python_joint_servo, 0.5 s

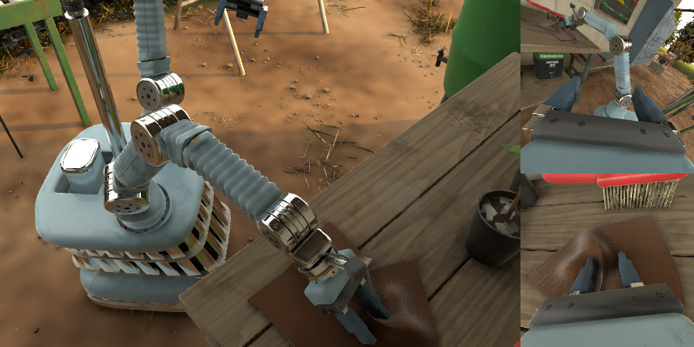R joints -11 25 -58 66 18 37 164, 614 -606 822, 66 -41 -63, -53 -85 0, 40. L joints -28 -11 -22 105 55 90 103, 328 105 955, -12 -98 -18, -97 8 25, 94. Torso joints 222. Camera 454 -933 1522, -5 68 -73, 100 6 0
right.servo_j([-0.190, 0.432, -1.007, 1.145, 0.321, 0.641, 2.862])
right.gripper.move(0.040)
left.servo_j([-0.481, -0.194, -0.390, 1.827, 0.965, 1.568, 1.789])
left.gripper.move(0.094)
torso.move(0.222)

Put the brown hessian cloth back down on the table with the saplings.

right.servo_j([-0.220, 0.308, -0.964, 1.105, 0.299, 0.786, 2.730])
right.gripper.move(0.094)
left.servo_j([-0.481, -0.196, -0.389, 1.827, 0.965, 1.567, 1.790])
